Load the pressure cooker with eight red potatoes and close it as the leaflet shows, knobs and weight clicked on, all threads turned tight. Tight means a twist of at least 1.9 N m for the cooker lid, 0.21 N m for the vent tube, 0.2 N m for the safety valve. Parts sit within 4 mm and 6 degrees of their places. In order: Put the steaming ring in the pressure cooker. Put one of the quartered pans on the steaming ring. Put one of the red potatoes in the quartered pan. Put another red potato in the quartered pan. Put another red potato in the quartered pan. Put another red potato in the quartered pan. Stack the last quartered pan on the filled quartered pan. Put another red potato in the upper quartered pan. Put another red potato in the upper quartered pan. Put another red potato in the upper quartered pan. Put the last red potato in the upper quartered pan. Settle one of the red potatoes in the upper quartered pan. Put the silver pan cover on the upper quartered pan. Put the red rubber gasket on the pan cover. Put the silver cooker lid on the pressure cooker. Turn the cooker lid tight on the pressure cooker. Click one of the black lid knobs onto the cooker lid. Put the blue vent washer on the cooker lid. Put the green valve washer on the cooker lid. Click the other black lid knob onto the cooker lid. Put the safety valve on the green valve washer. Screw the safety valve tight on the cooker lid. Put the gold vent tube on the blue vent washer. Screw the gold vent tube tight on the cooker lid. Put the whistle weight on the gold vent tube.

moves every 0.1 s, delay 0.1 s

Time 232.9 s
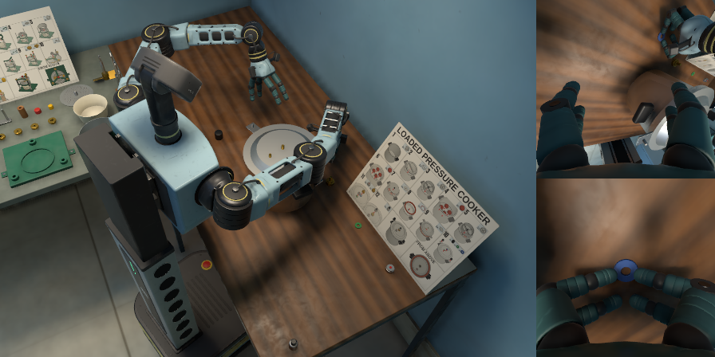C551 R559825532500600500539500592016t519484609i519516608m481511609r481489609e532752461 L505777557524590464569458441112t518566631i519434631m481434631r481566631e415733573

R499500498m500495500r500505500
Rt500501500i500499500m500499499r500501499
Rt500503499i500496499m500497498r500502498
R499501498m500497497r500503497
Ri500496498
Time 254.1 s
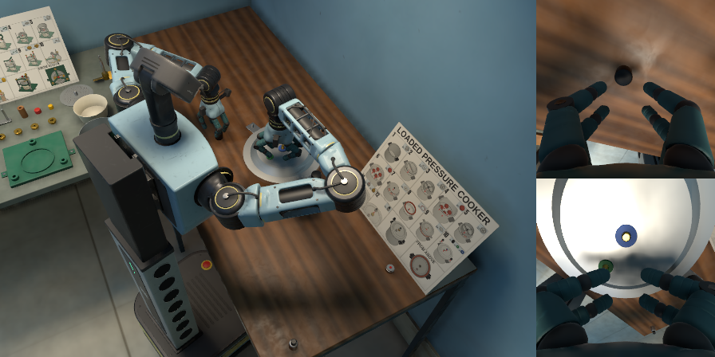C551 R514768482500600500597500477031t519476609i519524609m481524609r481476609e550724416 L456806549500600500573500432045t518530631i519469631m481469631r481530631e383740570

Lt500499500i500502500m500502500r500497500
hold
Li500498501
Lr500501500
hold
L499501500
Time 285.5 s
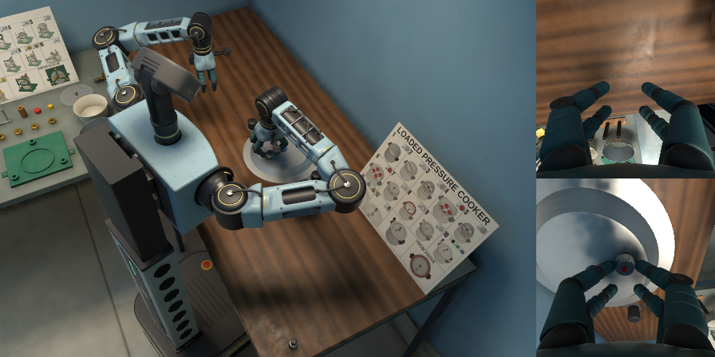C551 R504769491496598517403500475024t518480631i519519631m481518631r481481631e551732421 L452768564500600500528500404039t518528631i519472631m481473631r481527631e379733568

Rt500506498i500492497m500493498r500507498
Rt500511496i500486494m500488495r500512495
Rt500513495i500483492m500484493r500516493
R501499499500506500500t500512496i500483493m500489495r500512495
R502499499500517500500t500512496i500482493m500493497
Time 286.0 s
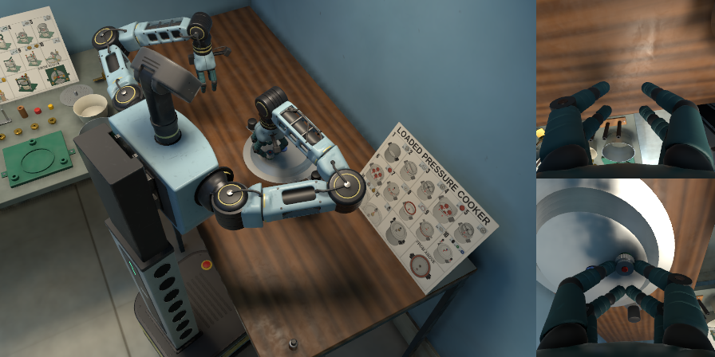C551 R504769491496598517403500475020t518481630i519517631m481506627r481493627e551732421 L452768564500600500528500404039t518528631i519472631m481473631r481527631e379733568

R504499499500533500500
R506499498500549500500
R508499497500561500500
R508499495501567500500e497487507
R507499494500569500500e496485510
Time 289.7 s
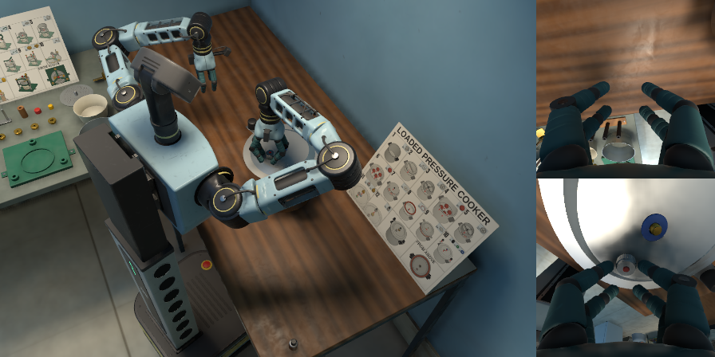C551 R505769482498598482599500487029t518478631i519523631m481519630r481481630e546714426 L452768564500600500528500404039t518528631i519472631m481473631r481527631e379733568

R509498501500430500500r500497501e501505505
R508497503500430500500e502507503
R507496504500431500500r500498500e502507502
R505496506500431500500e503507499
R504497506500431500500r500499500
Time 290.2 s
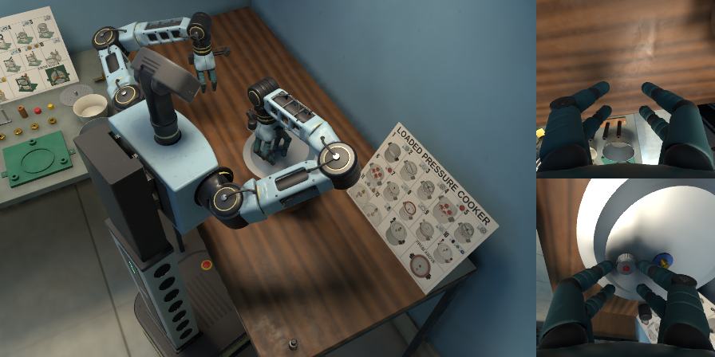C551 R509768484513598489564500577030t518477631i519523631m481523631r481477631e546716428 L452768564500600500528500404039t518528631i519472631m481473631r481527631e379733568

R503498507500430500500
R501499508500430500500
R499499508500430499500e505511492
R497500507500430499500e505511490
R495500507500430500500e505512489
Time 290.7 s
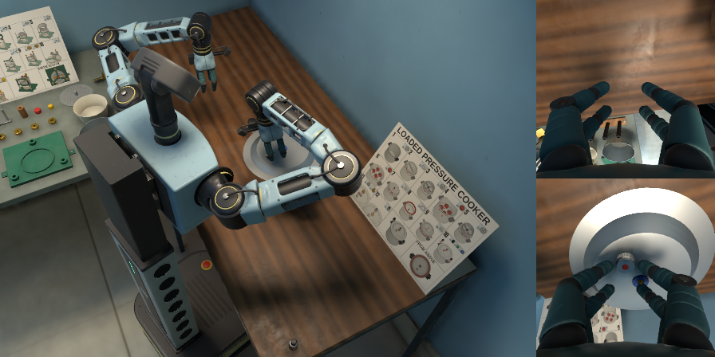C551 R510767488517598505470500596030t518477631i519523631m481523631r481476631e548721426 L452768564500600500528500404039t518528631i519472631m481473631r481527631e379733568

R494500505500430500500e505514488
R492500505500431500500
R491500503500431500500
R491500502500432500500
R492502500501441500500
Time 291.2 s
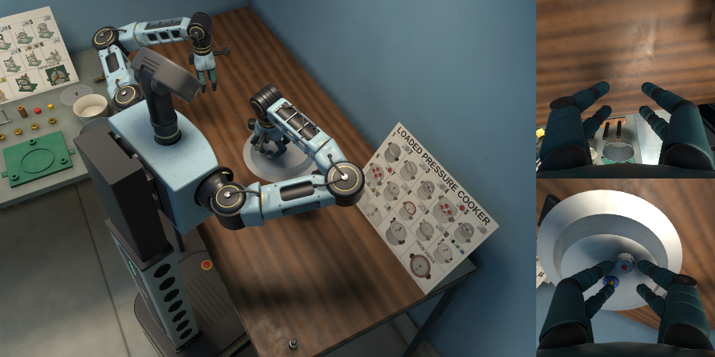C551 R507767491505598517404500527030t518477631i519523631m481523631r481476631e550726422 L452768564500600500528500404039t518528631i519472631m481473631r481527631e379733568

R494505499501454500500
R496505498501472500500
R498503498500486500500
hold
hold
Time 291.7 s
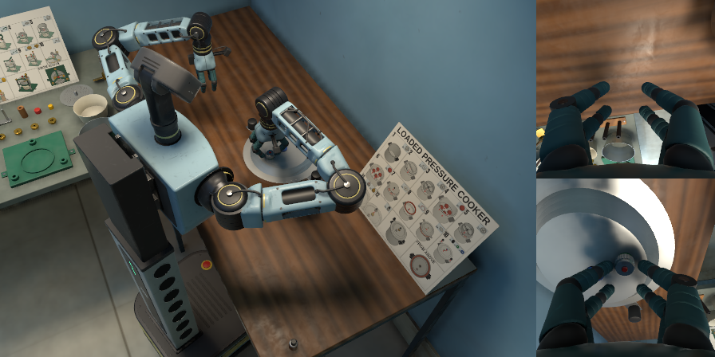C551 R504769491495598517403500475030t518477631i519523631m481523631r481476631e551731421 L452768564500600500528500404039t518528631i519472631m481473631r481527631e379733568

hold
Rt500505500i500495500m500495500r500505500
hold
Rt500505500i500495500m500495500r500505500
Rt500500499i500495500m500495500r500505500
Rt500503499i500497499m500497499r500502499
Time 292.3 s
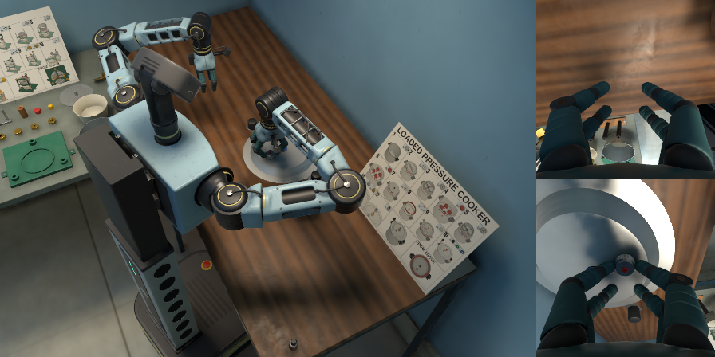C551 R505769491495598517403500475023t518480632i519519631m481518631r481481631e551731421 L452768564500600500528500404039t518528631i519472631m481473631r481527631e379733568

Rt500508498i500490497m500492497r500508497
Rt500512496i500484493m500486494r500514494
Rt500513495i500482493m500485494r500515494
R499499499500502500500t500514495i500481492
R501499499500511500500r500506498e499494500
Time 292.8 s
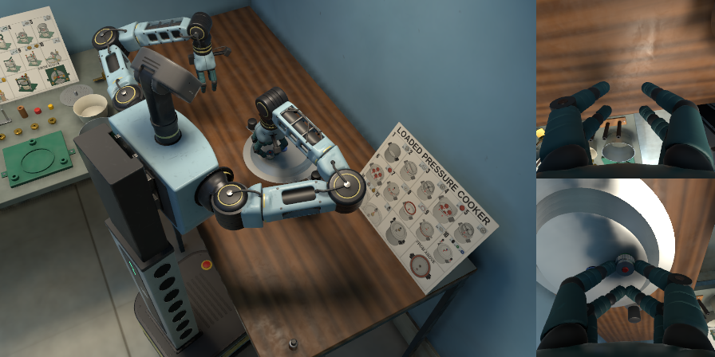C551 R505769491495598517403500475020t518482631i519518631m481506627r481493627e551731421 L452768564500600500528500404039t518528631i519472631m481473631r481527631e379733568

R502499499500524500500t500513496
R505499498500541500500
R506499498500556500500
R508499496500565500500
R508499495500569499500e497484508
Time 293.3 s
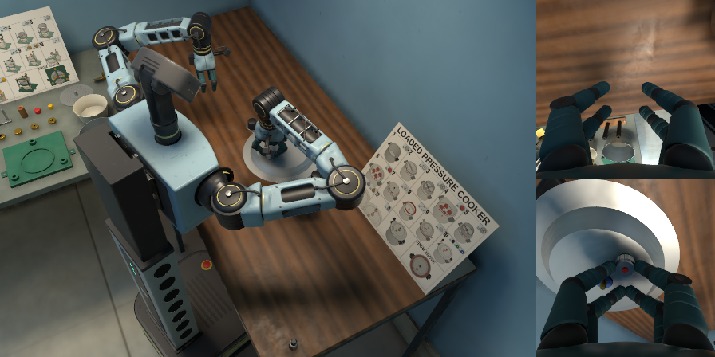C551 R507769491504598517403500523020t518482631i519517631m481506627r481494627e550729421 L452768564500600500528500404039t518528631i519472631m481473631r481527631e379733568

R507499493500570499500e496484510
R505499492500570499500e495484512
R504499490500570500500e495487511
R503499490500570500500e495488511
R501499489501570500500e495489509
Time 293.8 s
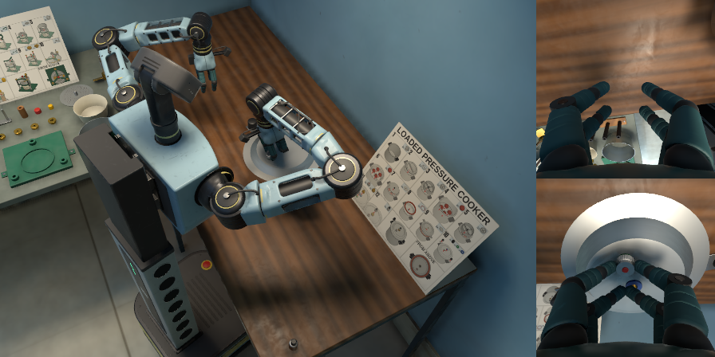C551 R510769488517598506466500594020t518482631i519518631m481506627r481494627e549723425 L452768564500600500528500404039t518528631i519472631m481473631r481527631e379733568

R498499489500570500500e496490508
R497499489500570500500e496490506
R495499490500570500500e496490504
R493499491500570499500
R492499492500570499500
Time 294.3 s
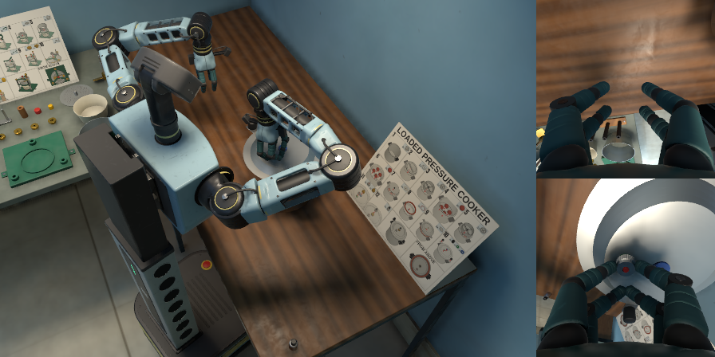C551 R509769484514598489561500579020t518483631i519518631m481506627r481494627e547718428 L452768564500600500528500404039t518528631i519472631m481473631r481527631e379733568

R491499494500569500500
R491499496501569500500
R490500497501570500500e499493491
R490500499500568500500e499492490
R492499500500559500500
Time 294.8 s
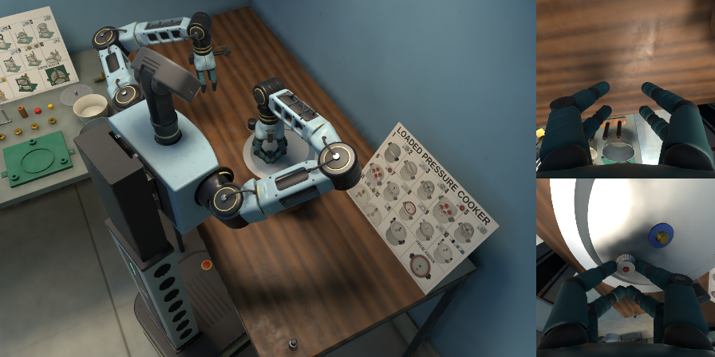C551 R505769482499598482600500491020t518483631i519519631m481506627r481494627e546716427 L452768564500600500528500404039t518528631i519472631m481473631r481527631e379733568

R494499501500546500500
R496499500500528500500
R498499499500514500500
hold
hold
